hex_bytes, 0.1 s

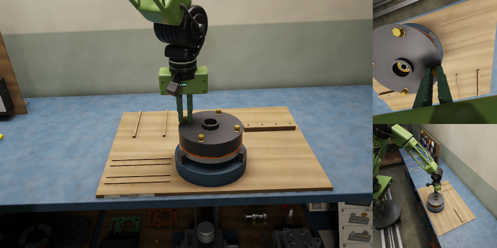R -19 412 700, 0 100 0, -100 0 1, 11. Base. Camera 538, -2 51 86, 100 4 0

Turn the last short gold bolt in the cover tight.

8008008007FC7FB954EB9800800800
